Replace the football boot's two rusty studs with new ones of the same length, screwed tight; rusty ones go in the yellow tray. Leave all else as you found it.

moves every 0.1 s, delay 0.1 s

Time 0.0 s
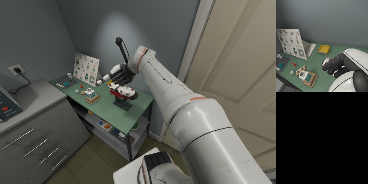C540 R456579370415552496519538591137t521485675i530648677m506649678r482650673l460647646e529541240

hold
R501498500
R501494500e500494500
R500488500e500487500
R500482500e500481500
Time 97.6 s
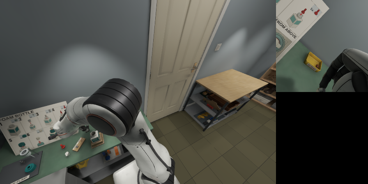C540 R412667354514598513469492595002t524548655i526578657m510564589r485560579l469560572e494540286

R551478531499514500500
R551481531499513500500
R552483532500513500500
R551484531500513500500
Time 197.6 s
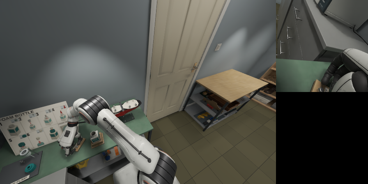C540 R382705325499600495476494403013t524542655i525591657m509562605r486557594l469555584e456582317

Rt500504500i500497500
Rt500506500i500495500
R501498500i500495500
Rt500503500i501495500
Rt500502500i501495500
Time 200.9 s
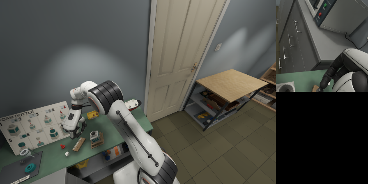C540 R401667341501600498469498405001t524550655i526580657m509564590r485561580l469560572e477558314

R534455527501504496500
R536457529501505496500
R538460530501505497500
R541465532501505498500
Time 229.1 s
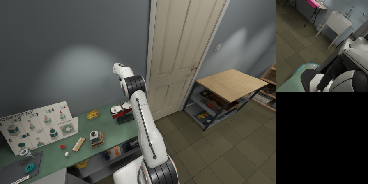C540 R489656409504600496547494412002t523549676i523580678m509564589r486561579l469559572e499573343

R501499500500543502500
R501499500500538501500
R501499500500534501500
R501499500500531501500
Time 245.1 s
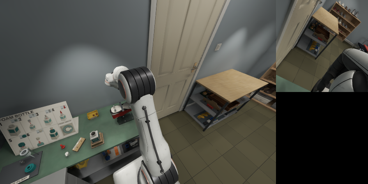C540 R490656410506600502599494515000t523550676i523580677m510564589r485560580l469559572e499549316

R501501499499540500500
R501501499499541500500
R501501498499541500500
R501501498499542500500
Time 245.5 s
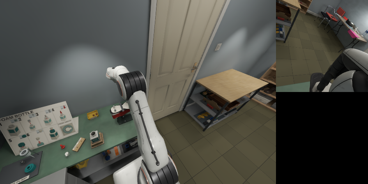C540 R489656409506600498590494457001t522550676i523580677m510565589r485561580l469560572e495561331

R501501499499544500500
R500501499500546501500
R500501499500547501500
R500501498500545501500
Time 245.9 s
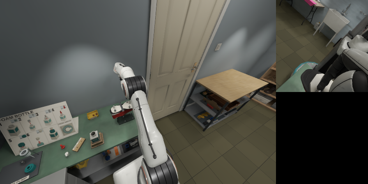C540 R489656409504600496544494410001t521551676i523580677m510565589r485561580l469560572e499573343

R499501499500543502500t505531487
R499500498500538502500
R499500499499534502500t508531488i505472487
R498500499499528501500
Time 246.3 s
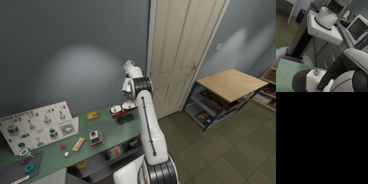C540 R489656409501600494489494401000t517551675i525580677m510565589r485561580l469560572e507576347

R498500499500523501500t511531488
R499500499501514501500
Rt513531488
hold
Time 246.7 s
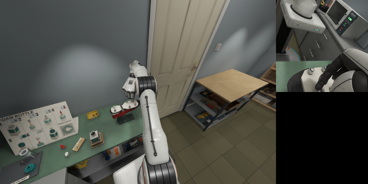C540 R489656410499600494467494406000t517551675i528579677m510564589r485561580l469560572e511574346

hold
Rt508518494i499483493
R498498499t501502500i500498500
R498496499t500499500i500501500
R498494499t500499500i500501500
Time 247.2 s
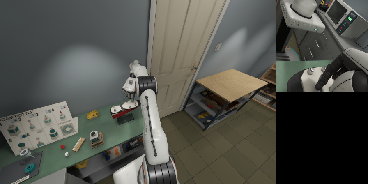C540 R489656410499600494467494406002t516549676i529581677m510564589r485561580l469560572e511573346

R498492499t500499499i500502499
R500491499t500498500i500502500
Rt502491501i499510501m500498505r500498503l500499502
Rt503489501i496511501m500499508r500497509l501497507
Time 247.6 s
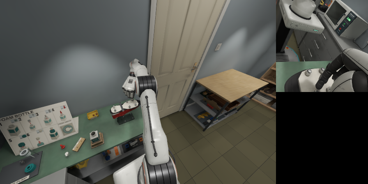C540 R489653410499600494467494406008t517546676i528586677m510564590r485560580l469559573e511573346

Rt504491501i496509501m499499508r500499507l500498504
R500499499i495505500m499500509r500499504l501498507
R500499499500499500500m500499508r500500503l501499506
R500499498500493500500m500498505
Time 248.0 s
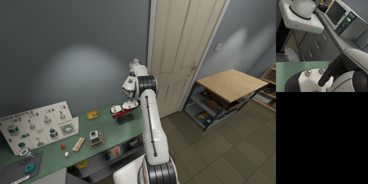C540 R489653410499600494468494406021t521537677i522596678m509562602r486558588l469556582e511573346

R501500498500485500500m500500503r500500503
R500501498501477500500i499500500m500500502r500500503l501500501
R500504498501472500500t500503500i499498500r500499504
R500505498501467500500t501509500i500493500
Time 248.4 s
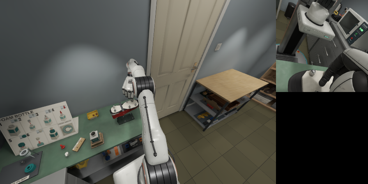C540 R489654409499600495498495400020t521537677i521596678m509561605r486557593l470556584e506574346

R500506498500464499500t501512500i501489500r500500501
R499505498499467498500t500511500i501488500
R500504498498473498500t500503499i500496499
R500502499499484499500t501513496i502487496m500500497r500500497l500500498
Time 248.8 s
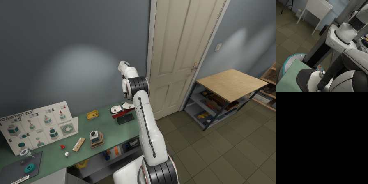C540 R489656409502600495544495410003t522548677i522584678m509561605r486557594l470556584e500573343

Rt502524491i504478491m500499495r500500496l501500496
Rt503532487i506471487m500500495r500500496
Rm500500495r500500496l501501496
Ri498471487m500500495r500500496l501501496
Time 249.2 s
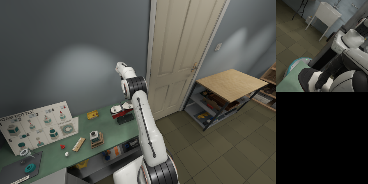C540 R489657409503600495548494413000t515554674i540573675m509562599r486557589l470556580e499573343

Rt512528489i488480490m500500496r500501496
R503498498500502500500t512525490i489485492m500500496r500501496l500501497
R500498497500515500500i495479490m500500496r500501496l500501497
R498499497501529500500t513528490i499476489m500500496r500501496l500501497
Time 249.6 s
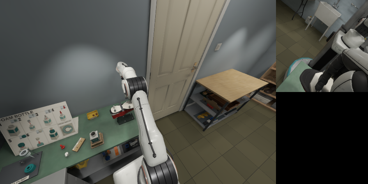C540 R489657409503600495535494407000t512554674i533576676m509561593r486558583l470558575e500574344

R499499498500537500500
R500499498499538501500t512526490m500502498r499502498l500501498
R496499498499532502500t511527490i505474488m500502498
R496499498500525502500t511525491i505475489m500502498r499502498l500501499
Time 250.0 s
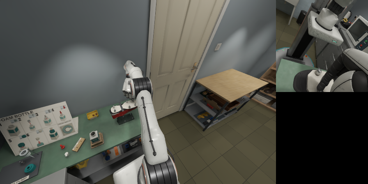C540 R490657409501600494491494401000t511552674i523580677m509563590r486559580l469559573e507576347

R495499499500515502500t510524491i504476489r500502499
Rt510525491i503476489
Rt510526491i503474488
Rt514529489
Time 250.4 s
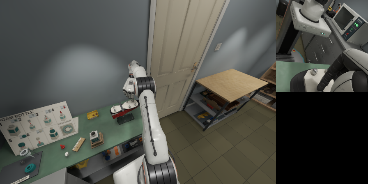C540 R490657409499600494478494403000t511553674i524579676m509564589r486561580l469560572e509575347

Rt511522493i503480492
Rt503507498i500493497
R495498499t499499500i499500500
Rt499499500i499501500
Rt499498500i499501500
Rt499498499i499501499
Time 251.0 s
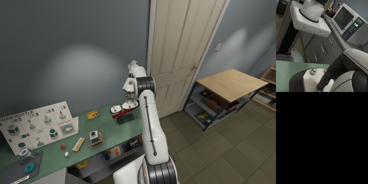C540 R489657409499600494478493403001t510551674i524583677m509564589r486561580l469560572e509575347

Rt501493500i499505499m500499502r500499502l500499502
Rt506488501i499513500m500500503r500500505l500500504
Rt508489502i498513501m500498510r500498505l501497507
Rt508493502i499507501m500499506r500495506l501498504
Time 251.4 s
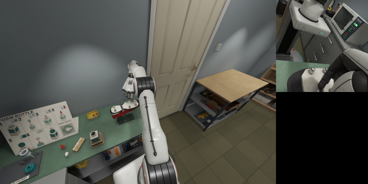C540 R489657409499600494478493403018t516539675i522595677m509563593r486560584l469558577e509575347

Rm499499510r500497506l501498506
R500496499t503499501m499500507r500498505l501499506
R500493499m500500507l501498504
R500491499r500500503l500500502
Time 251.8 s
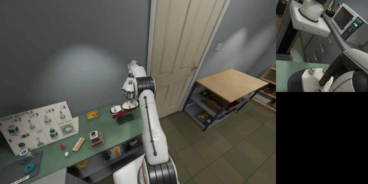C540 R489656409499600494478494403022t521536677i522597678m509561603r486556591l470556583e509575347

R500492499l500500501
Rr500501502
R501498499
R501499499
